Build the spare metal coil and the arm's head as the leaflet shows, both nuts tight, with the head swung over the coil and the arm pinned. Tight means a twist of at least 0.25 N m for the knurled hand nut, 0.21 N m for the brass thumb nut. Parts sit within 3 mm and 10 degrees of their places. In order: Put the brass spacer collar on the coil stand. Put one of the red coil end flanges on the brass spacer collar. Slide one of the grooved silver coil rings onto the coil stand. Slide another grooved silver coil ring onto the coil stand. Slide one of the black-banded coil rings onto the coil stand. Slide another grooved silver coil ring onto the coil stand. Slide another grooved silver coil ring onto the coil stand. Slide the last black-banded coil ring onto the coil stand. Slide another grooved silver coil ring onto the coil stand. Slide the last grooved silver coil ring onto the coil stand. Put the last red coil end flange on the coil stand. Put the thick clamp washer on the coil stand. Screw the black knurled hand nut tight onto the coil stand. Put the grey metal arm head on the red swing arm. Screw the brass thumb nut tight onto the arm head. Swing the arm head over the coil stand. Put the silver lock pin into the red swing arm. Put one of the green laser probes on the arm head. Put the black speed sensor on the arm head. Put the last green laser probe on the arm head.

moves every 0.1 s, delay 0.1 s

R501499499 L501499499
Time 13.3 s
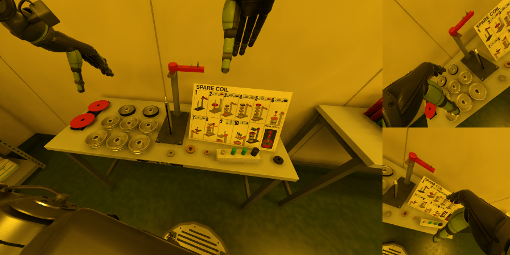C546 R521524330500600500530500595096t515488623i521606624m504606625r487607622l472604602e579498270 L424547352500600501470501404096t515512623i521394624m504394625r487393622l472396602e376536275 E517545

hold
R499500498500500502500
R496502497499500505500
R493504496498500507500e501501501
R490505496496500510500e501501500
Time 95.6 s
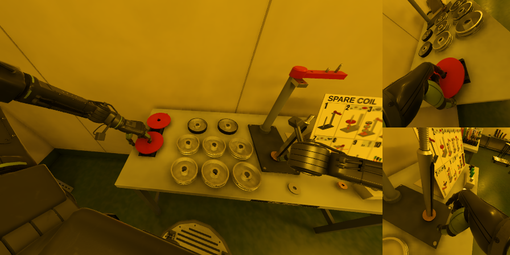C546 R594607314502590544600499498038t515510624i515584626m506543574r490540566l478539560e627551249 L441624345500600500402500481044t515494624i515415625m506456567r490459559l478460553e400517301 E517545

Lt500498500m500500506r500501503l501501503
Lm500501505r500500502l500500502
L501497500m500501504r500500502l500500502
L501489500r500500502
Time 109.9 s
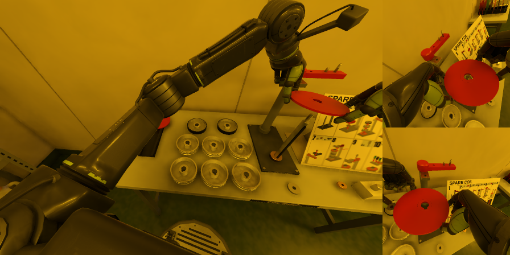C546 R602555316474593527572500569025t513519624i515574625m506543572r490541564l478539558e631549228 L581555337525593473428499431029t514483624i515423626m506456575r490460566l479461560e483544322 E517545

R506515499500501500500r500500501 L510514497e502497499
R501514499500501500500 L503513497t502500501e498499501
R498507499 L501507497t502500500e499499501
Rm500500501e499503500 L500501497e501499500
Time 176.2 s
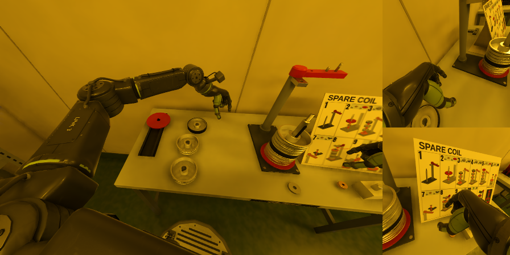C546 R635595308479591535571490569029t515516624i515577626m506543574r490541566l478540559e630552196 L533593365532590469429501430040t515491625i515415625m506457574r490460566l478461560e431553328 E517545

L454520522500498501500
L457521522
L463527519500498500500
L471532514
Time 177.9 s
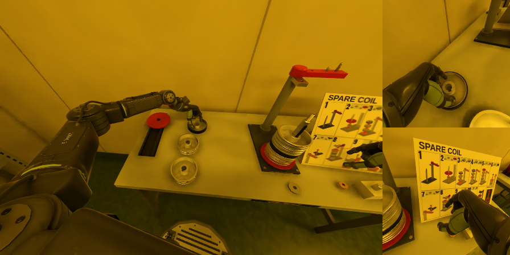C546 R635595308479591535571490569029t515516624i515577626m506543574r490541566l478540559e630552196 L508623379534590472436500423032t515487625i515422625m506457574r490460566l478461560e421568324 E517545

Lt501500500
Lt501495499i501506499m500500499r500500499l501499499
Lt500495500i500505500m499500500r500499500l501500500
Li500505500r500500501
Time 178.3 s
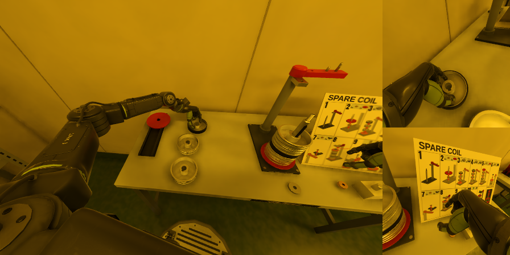C546 R635595308479591535571490569029t515516624i515577626m506543574r490541566l478540559e630552196 L508623379534590472436500423025t515482624i516428625m506457574r490460566l479461559e421568324 E517545

Lt500496500i500503500m500500501r500500501
Lt500496500i500505500
Lt500496500i499500500
Lt500496500i500499500
Li500504499r500500499
Lt501489497i502513497m500500497r500500497l500499498
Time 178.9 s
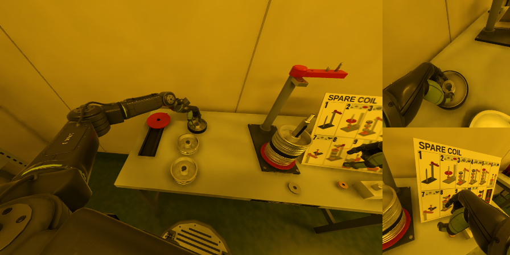C546 R635595308479591535571490569029t515516624i515577626m506543574r490541566l478540559e630552196 L508623379534590472436500423019t515477625i515430625m506457574r490460566l479461560e421568324 E517545

Lt501482495i502521495l500500497
Lt502479494i503522494m500500497r500500497
Lm500500497r500500497l501500497
Lt502479494m500500497r500500497
Lm500500497r500500497l501499498
Lm500500497r500500497l500500498
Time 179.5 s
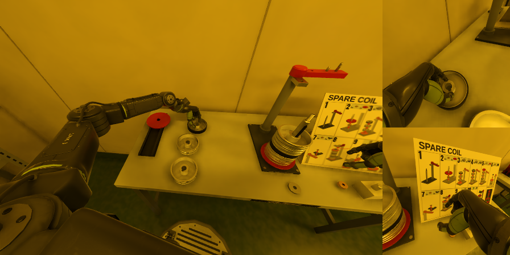C546 R635595308479591535571490569029t515516624i515577626m506543574r490541566l478540559e630552196 L508623379534590472436500423017t515476624i516432625m507456568r490460561l479460555e421568324 E517545

hold
Lm500500497r500499497l500500498
hold
L499497500m500500497l500499498
L499487500
L501474498m500499498r500499499l500499499
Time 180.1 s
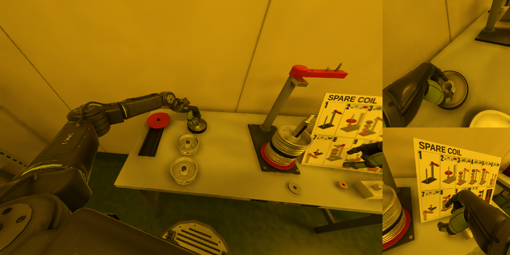C546 R635595307479591535571490569029t515516624i515577626m506543574r490541566l478540559e630552196 L508622379534590472436500423017t515476624i516432625m507456564r490459557l479460552e421567324 E517545

L509464492501497500500e495478501
L517461486500494500500e499474503
L524461481500493500500r499499499l500499499e502473503
L529465477500492500500
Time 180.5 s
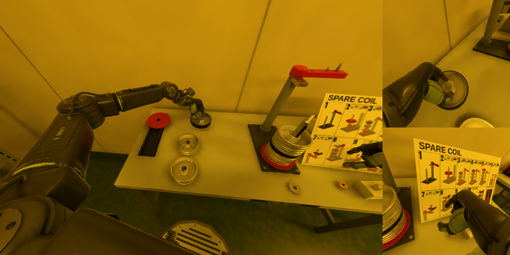C546 R635595307479591535571490569029t515516624i515577626m506543574r490541566l478540559e630552196 L515606374536590475442500419017t515476624i516432625m507455563r490458556l478459551e420557325 E517545

L531467475500491500500
L532467474500491500500
L532468474500491500500
L532468474500491500500
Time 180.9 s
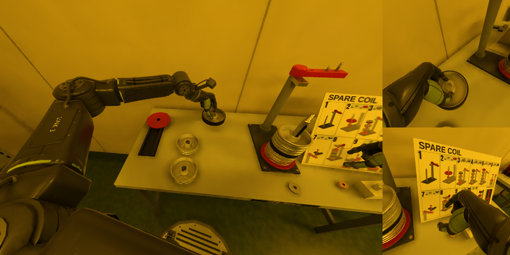C546 R635595308479591535571490569029t515516624i515577626m506543574r490541566l478540559e630552196 L530592363538590480453500412017t515476624i516432625m507455563r490458556l478458550e426547327 E517545

L532469474500491500500
L532469473500491500500
L533469473500491499500e533477502
L533469473500492499500e536474499
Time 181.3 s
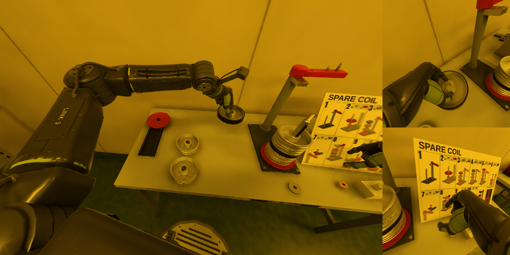C546 R635595308479591535571490569029t515516624i515577626m506543574r490541566l478540559e630552196 L545579351541590485465500406017t515476624i516432625m507455563r490458556l478458550e439538329 E517545

L532469473500492500500
L532470473500491500500
L533469473500491500500
L532470473500492500500
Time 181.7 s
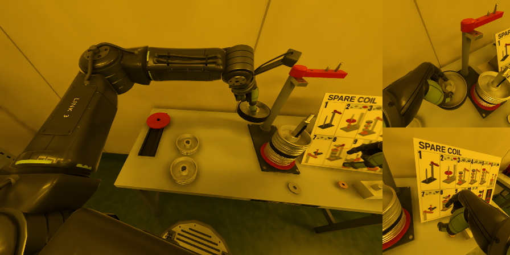C546 R635595308479591535571490569029t515516624i515577626m506543574r490541566l478540559e629552196 L558568341542590490476500403017t515476624i516432625m507455563r490458556l478458550e452530327 E517545

L531471474500492500500e541477484
L528473476500492500500e539478481
L522479481500494499500
L514486487500496499500
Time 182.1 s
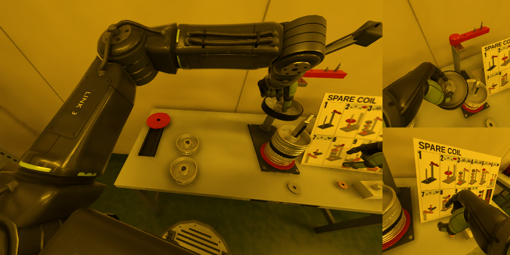C545 R635595308479591535571490569029t515516624i515577626m506543574r490541566l478540559e629552197 L573556330543590495489500401017t515476624i516432625m507455563r490458556l478458550e472519319 E517545

L505492494
L500496498t503479494r500499500
hold
hold
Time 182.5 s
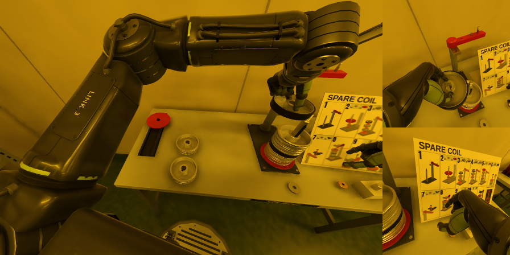C546 R635595308479591535571490569029t515516624i515577626m506543574r490541566l478540559e629552197 L574554329544590496491500400017t515476624i516432625m507455563r490457556l478458550e475518317 E517545

hold
L512498498
L525498497500499500500
L535499496
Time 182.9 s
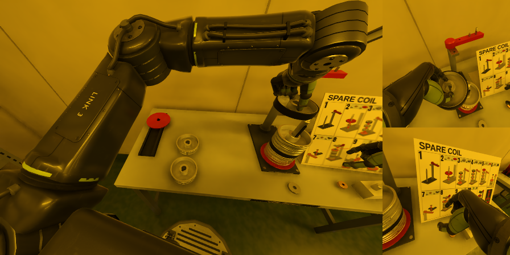C546 R635595308479591535571490569029t515516624i515577626m506543574r490541566l478540559e630552197 L580554328544590496491500400017t515476624i516432625m507455563r490457556l478458550e481519315 E517545

L537500496500499500500
L529506497
L517513498500499499500e520507490
L506518500e510507497
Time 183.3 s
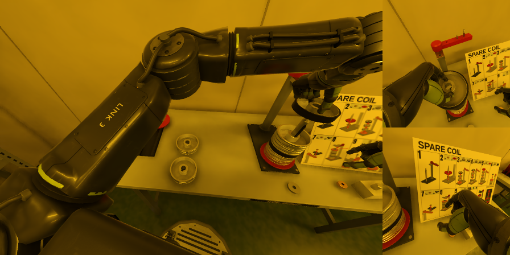C545 R634595308479591535571490569029t515516624i515577626m506543574r490541566l478540559e629552197 L593557327543590496492499400017t516476624i516432625m507455563r490457556l478458550e493523309 E517545

L500520500e504509502
L498518499e502508503
L499513499
L499511500
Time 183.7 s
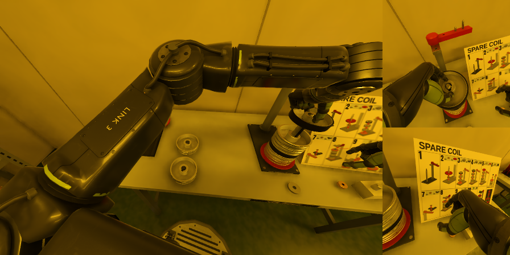C545 R634595308479591535571490569029t515516624i515577626m506543574r490541566l478540559e629552197 L594566327544590496493499400017t516476624i516432625m507455563r490457556l478458550e494526310 E517545

L498512499
L498516499e503513504
L499521500e504519505
L499524500e503520505
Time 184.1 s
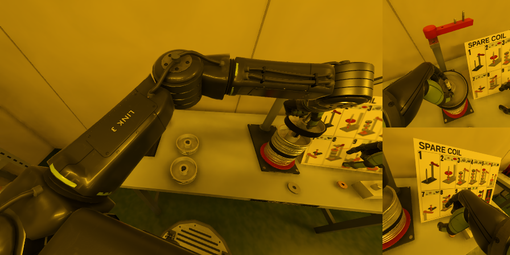C545 R635595308479591535571490569029t515516624i515577626m506543574r490541566l478540559e629552197 L594574327544590496493499400017t515476624i515432625m507455563r490457556l478458550e494531313 E517545

L499524500501500500500e504521504
L499518500e503518503
L499510499e504512501
L499504500t504480495e503507500
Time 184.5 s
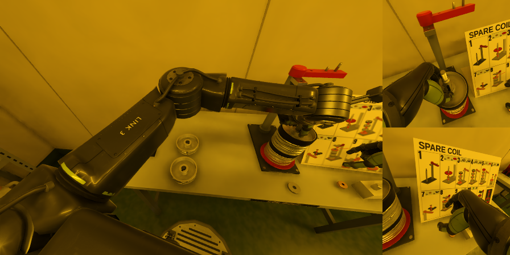C545 R635595308479591535571490569029t515516624i515577626m506543574r490541566l478540559e629552197 L594582327544590497493500400017t515476624i515432625m507455563r490457556l478458550e494539314 E517545

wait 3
Lt503478494
L499498500
hold
hold
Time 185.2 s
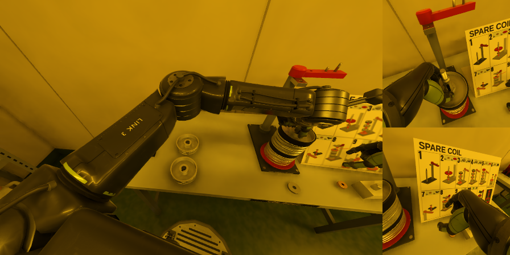C545 R635595308479591535571490569029t515516624i515577626m506543574r490541566l478540559e629552197 L594583328544590497493500400018t516476624i515432625m507455563r490457556l478458550e494540315 E517545

hold
L499499499t501487497i501512497
Lt500498500i500502500
Lt500502500i500498500
Lt500504500i500496500
Lt500507500i500492500m500500502r500501501l500501501
Lt500514500i500485500m500501506r500500503l501503503
Lt500511500i500488500r500501504l500501504
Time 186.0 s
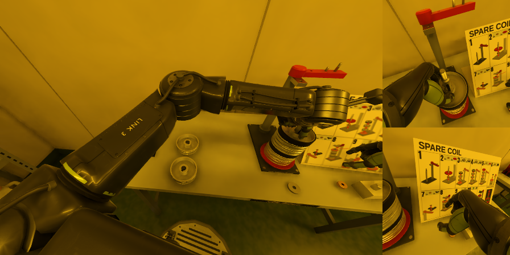C545 R635595308479591535571490569029t515516624i515577626m506543574r490541566l478540559e629552197 L594583327544590497493500400027t515482624i515425626m507456564r490458556l478459551e494539315 E517545

Lt500506500m500500506r500502507l501501503
Lm500500506r500501504l501500506
L499499500r500499503
Lr500500502
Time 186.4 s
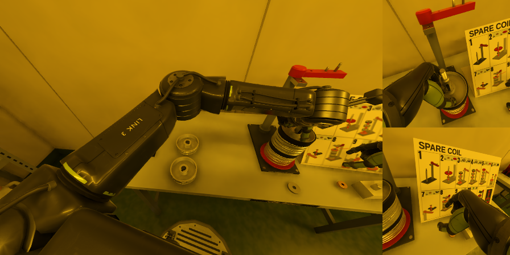C545 R635595308479591535571490569029t515516624i515577626m506543574r490541566l478540559e629552197 L594583327544590497493500400040t515491624i515416626m507456571r490459563l479461555e494539315 E517545

Lr500501503l500500502
L497495499
L493485499
L483478500
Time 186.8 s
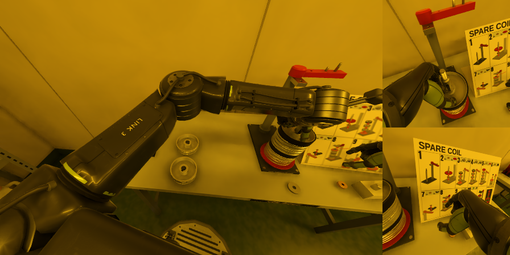C545 R635595308479591535571490569029t515516624i515577626m506543574r490541566l478540559e629552197 L594582327543590497493500400040t515491625i515416626m506456574r490460566l479461560e494539315 E517545

L466478502m500500501
L452484506500501500500e458488520
L446493508500503500500e451493521
L445502509499504500500e447501520
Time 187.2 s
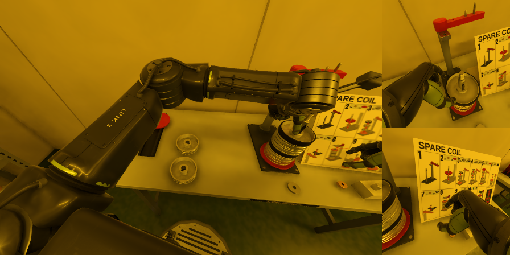C545 R634595308479591535571490569029t515516624i515577626m506543574r490541566l478540559e629552197 L578574329544590497492501400040t515491625i515416626m506456574r490460566l479461560e476534323 E517545

L446508510499504500500e446507517
L447512510500504501500e447508512
L448514510500504501500e446510508
L448516510499504500500e445513504
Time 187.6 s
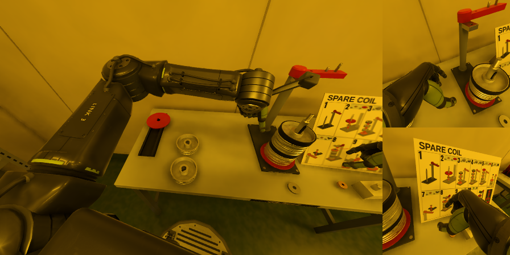C546 R635595308479591535571490569029t515516624i515577626m506543574r490541566l478540559e629552197 L554578334543590494486500401040t515491625i515416626m506456575r490460566l479461560e452537329 E517545

L448517510499504500500e443515500
L448518510500504501500e444513495
L449518510500504501500
L449519510500504500500
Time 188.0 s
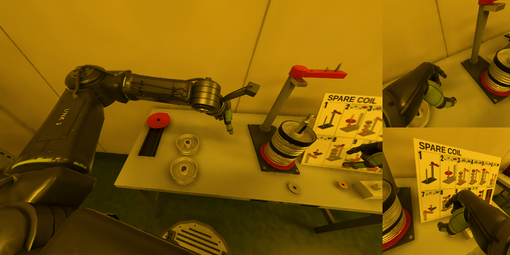C546 R635595308479591535571490569029t515516624i515577626m506543574r490541566l478540559e630552196 L532586338543590491480500402040t515491625i515416626m506456575r490460566l479461560e427544327 E517545

L449521510500504500500
L450522509500505500500
L451523509500505500500e452511472
L455527509500504500500e459508472
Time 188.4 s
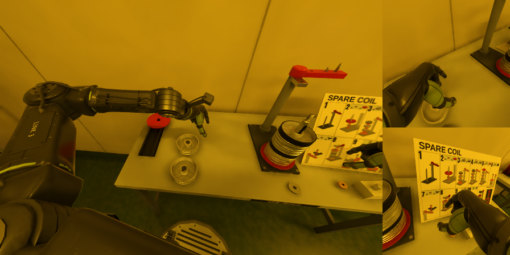C546 R635595308479591535571490569029t515516624i515577626m506543574r490541566l478540559e630552196 L513594342542590489474500403040t515491625i515416626m506456575r490460566l479461560e409550320 E517545

L462532507499503500500e469511477
L472533505499502500500
L485528503500501500500
L495520501
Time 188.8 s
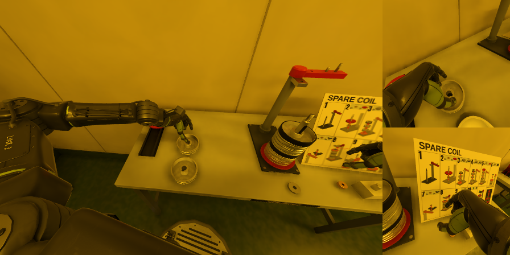C545 R635595308479591535571490569029t515516624i515577626m506543574r490541566l478540559e630552197 L496609345542590486469500405040t515491625i515416626m506456575r490460566l479461560e394556309 E517545

L500510500
L500502500
hold
hold
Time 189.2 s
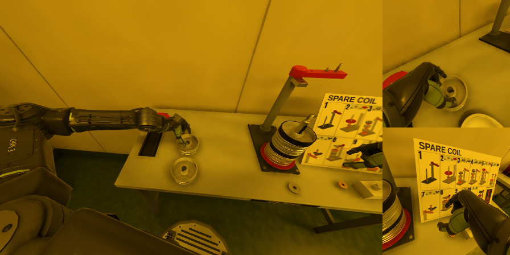C545 R635595308479591535571490569029t515516624i515577626m506543574r490541566l478540559e630552197 L495613345542590486469500405040t515491625i515416626m506456575r490460566l479461560e394557309 E517545

hold
L500508500500499500500t500496500i500505500
L500517499500498500500
L500520499500498500500t500496500
L500517500500498500500t500497500i500505500
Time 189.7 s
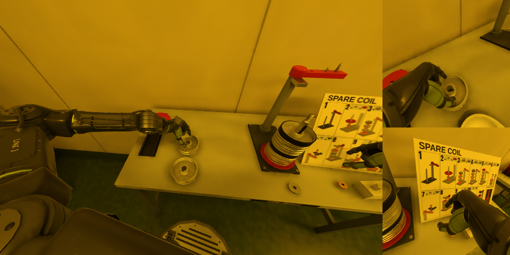C545 R635595308479591535571490569029t515516624i515577626m506543574r490541566l478540559e630552197 L496618345542590487471500404034t515488625i515420626m506456575r490460566l479461560e395560310 E517545

L500510499t500497500
Lt500497500
Lt500497500i500504500m500500499
L499499500t500490499i501510499m500500497r500500498l500500498
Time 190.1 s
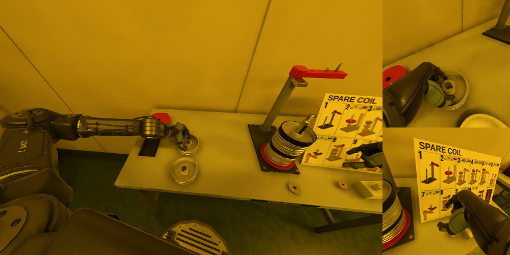C545 R635595308479591535571490569029t515516624i515577626m506543574r490541566l478540559e630552197 L496622345542590487472500404029t515484625i515424626m506456575r490460566l479461560e396561310 E517545

Lt500496500i500505500m499500500r500500501l501500500
Lt500496500i500505500m500500501r500500501
Lt500497500i500498500r500500501l500500501
hold
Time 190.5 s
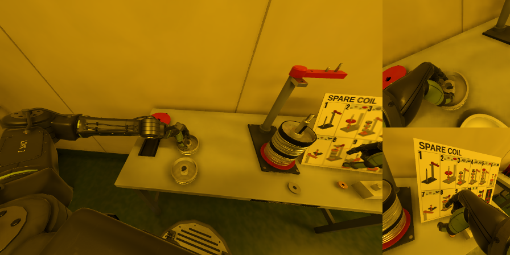C545 R635595308479591535571490569029t515516624i515577626m506543574r490541566l478540559e630552197 L496622345542590487472500404020t515478624i515429625m506457574r490460566l479461560e396561310 E517545

Lt500499500
Lt500493499i500509499m500500499r500500499l500500499
Lt501485496i502518496m500500497r500500497l501500497
Lt502479494i503523493
Lm500500497r500500497
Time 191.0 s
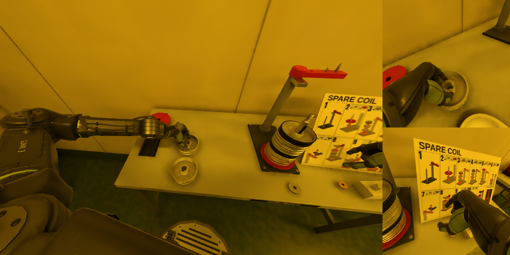C545 R635595308479591535571490569029t515516624i515577626m506543574r490541566l478540559e630552196 L496622345542590487472500404017t515476624i516431625m507456572r490460564l479461557e396561310 E517545

Lt501479494m500500497r500500497l501499497
Li502521494m500500497
Lm500500497r500500497
Lt502479494m500500497r500500497l500500498
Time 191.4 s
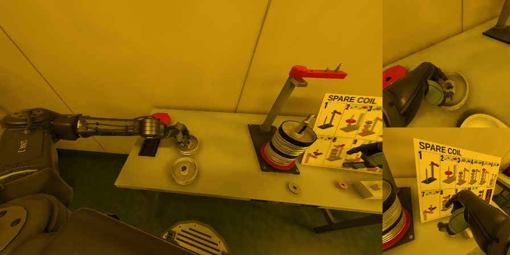C545 R635595308479591535571490569029t515516624i515577626m506543574r490541566l478540559e630552197 L496622345542590487472500404017t515476624i516431625m507456569r490460561l479460555e396561310 E517545

hold
Lm500500497r500499497l500500498
L499497500
L499487500
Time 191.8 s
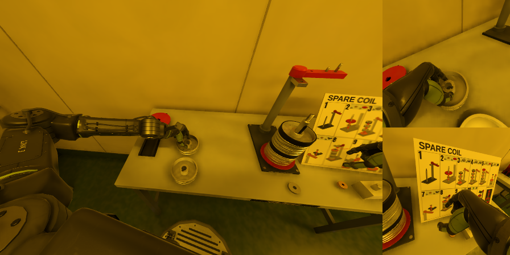C545 R635595308479591535571490569029t515516624i515577626m506543574r490541566l478540559e630552197 L496622345542590487472500404017t515476624i515431625m507456565r490459558l479460553e396561310 E517545

L502474500501501500500m500499498r500499499l500499499
L512464499501503500500
L524460499500505500500e516481515
L534462499500508500500r499499499l500499499e524480521
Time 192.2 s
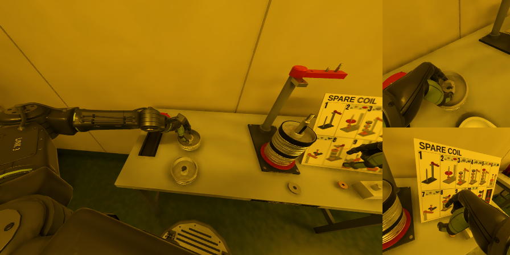C545 R635595308479591535571490569029t515516624i515577626m506543574r490541566l478540559e630552197 L500610345542590487469500405017t515476624i515431625m507455563r490458557l478459552e396558311 E517545

L539465499500509500500e529483521
L542467499500508500500e535483522
L542468498500508500500
L543467498500509499500
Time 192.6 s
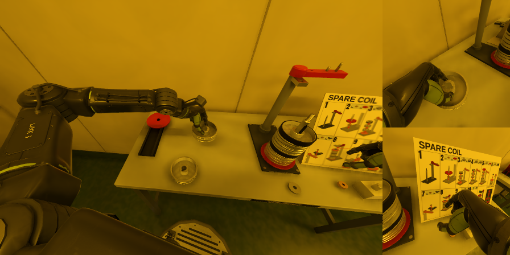C546 R635595308479591535571490569029t515516624i515577626m506543574r490541566l478540559e630552196 L519594344539590481456500410017t515476624i515431625m507455563r490458556l478458551e413548322 E517545

L542469498500509499500
L542468499500508499500
L542469499500508500500e541483510
L543469498500508500500e542482507
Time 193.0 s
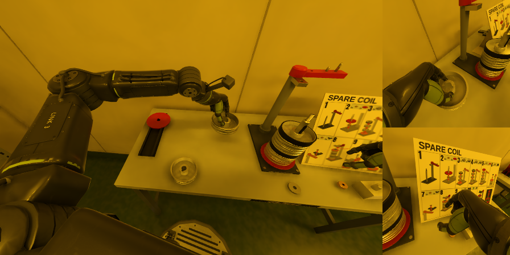C546 R635595308479591535571490569029t515516624i515577626m506543574r490541566l478540559e630552196 L539581344536590476444500417017t515476624i515431625m507455563r490458556l478458551e431541328 E517545

L542469498500508499500
L542470498500508499500
L542469498500508499500
L543470498500509499500
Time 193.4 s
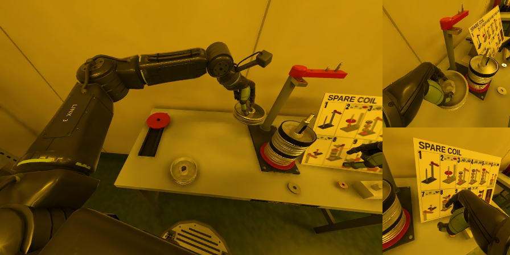C546 R635595308479591535571490569029t515516624i515577626m506543574r490541566l478540559e629552196 L558568343533590471434499425017t515476624i515431625m507455563r490458556l478458551e450536329 E517545

L543470498501509499500
L541471497501508500500
L538473498500507500500
L529479498500505499500e539491485
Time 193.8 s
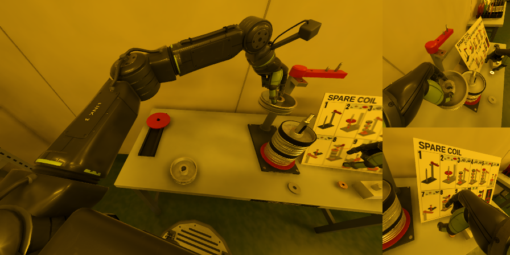C546 R635595308479591535571490569029t515516624i515577626m506543574r490541566l478540559e629552196 L576556342528590467425499434017t515476624i515431625m507455563r490458556l478458551e472533324 E517545

L519485499500503499500e525489486
L508491501
L500496501501500499500
hold
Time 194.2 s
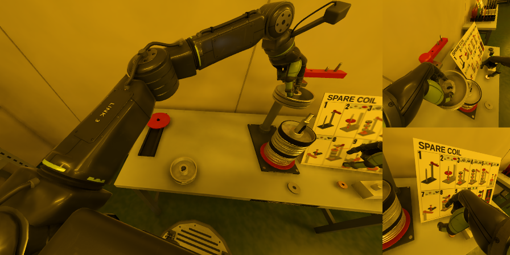C546 R635595308479591535571490569029t515516624i515577626m506543574r490541566l478540559e629552196 L582553342528590466423500436017t515476624i515431625m507455563r490458556l478458551e479530321 E517545

hold
L499498499
hold
hold
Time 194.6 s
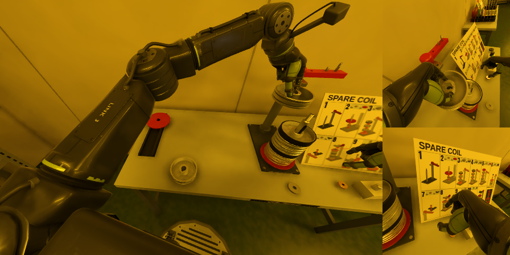C546 R635595308479591535571490569029t515516624i515577626m506543574r490541566l478540559e629552196 L582553342528590467423500436017t515476624i515431625m507455563r490458556l478458551e479530321 E517545

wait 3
L498498499
L497498499
hold
hold
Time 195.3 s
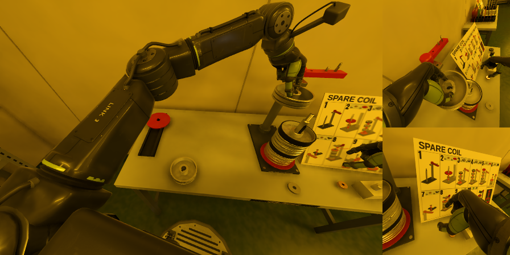C546 R635595308479591535571490569029t515516624i515577626m506543574r490541566l478540559e629552196 L582553342528590467423501436017t515476624i515431625m507455563r490458556l478458551e478530321 E517545

hold
L508498488
L517498478
L523498470
